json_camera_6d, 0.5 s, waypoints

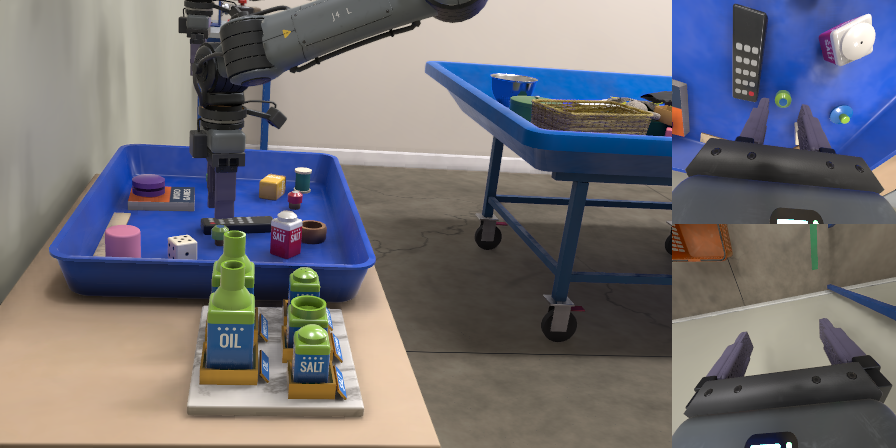R -327 -372 1802, -8 94 33, 10 34 -94, 94. L -176 -29 1158, -7 94 33, 35 33 -88, 42. Base. Camera 441, 8 -94 -33
{"right": {"position": [-0.327, -0.372, 1.802], "rotation": [0.993, 0.039, 0.116, 0.096, 0.339, -0.936], "gripper": 0.094}, "left": {"position": [-0.176, -0.029, 1.158], "rotation": [0.936, -0.051, 0.349, 0.346, 0.333, -0.878], "gripper": 0.042}, "base": [0.000, 0.000, 0.000]}

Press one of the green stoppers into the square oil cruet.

{"right": {"position": [-0.327, -0.371, 1.802], "rotation": [0.993, 0.039, 0.116, 0.096, 0.338, -0.936], "gripper": 0.094}, "left": {"position": [-0.176, -0.026, 1.161], "rotation": [0.936, -0.051, 0.349, 0.346, 0.335, -0.877], "gripper": 0.042}, "base": [0.000, 0.000, 0.000]}
